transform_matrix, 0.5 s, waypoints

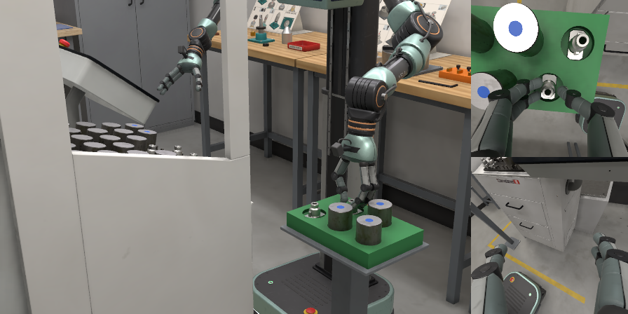R 372 -326 92, 65 50 -57, 53 -84 -12, 126, tips 0 -75 146, 12 74 147, -12 74 147. L 451 621 39, 19 6 -98, 8 -100 -4, 23, tips 0 20 144, 12 -18 146, -12 -21 146. Base. Camera 1349 1575 620, -50 -79 -35, -84 54 -3
right matrix: 0.538 0.532 0.654 0.372 0.228 -0.838 0.495 -0.326 0.811 -0.118 -0.572 0.092; gripper: 0.126; thumb: 0.000 -0.075 0.146; index: 0.012 0.074 0.147; middle: -0.012 0.074 0.147
left matrix: 0.979 0.085 0.187 0.451 0.075 -0.995 0.058 0.621 0.191 -0.043 -0.981 0.039; gripper: 0.023; thumb: 0.000 0.020 0.144; index: 0.012 -0.018 0.146; middle: -0.012 -0.021 0.146
base: 0.000 0.000 0.000

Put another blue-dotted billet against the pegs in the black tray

right matrix: 0.538 0.532 0.654 0.371 0.227 -0.839 0.495 -0.326 0.812 -0.118 -0.572 0.093
left matrix: 0.903 0.291 0.315 0.485 0.267 -0.956 0.118 0.643 0.336 -0.023 -0.942 0.099; gripper: 0.057; thumb: 0.000 0.037 0.145; index: 0.012 -0.036 0.146; middle: -0.012 -0.036 0.146
